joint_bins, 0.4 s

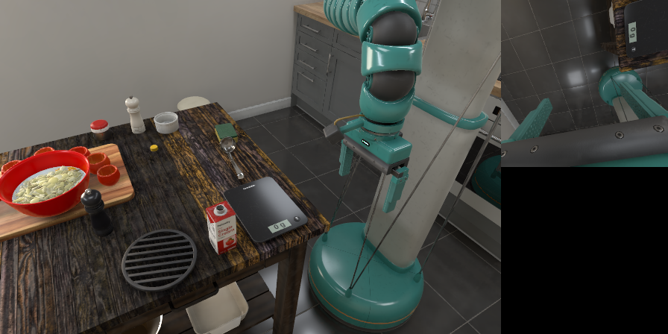R joints -11 33 -23 2 8 -34 60, 563 308 274, -2 3 -100, -1 -100 -3, 110. Torso joints 830. Camera 978 631 702, -36 -69 -62, -89 46 0

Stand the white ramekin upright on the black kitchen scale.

189 118 106 137 128 128 120 255 129
